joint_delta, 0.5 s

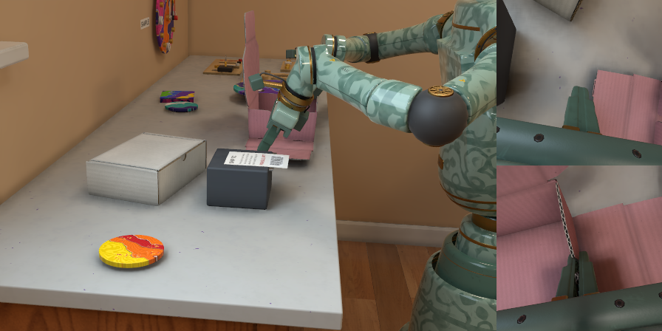R joints 78 50 -73 123 75 -100 103, 546 -197 877, 56 3 -83, -2 -100 -5, 3. L joints 82 57 -68 112 93 -84 76, 573 234 904, 43 -23 -87, -7 -97 23, 0. Torso joints 231. Base. Camera 490 1474 1285, 9 -94 -32, -99 -10 3

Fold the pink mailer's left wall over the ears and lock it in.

R489514512500494536483502 L463464483497430524527500 B500500500
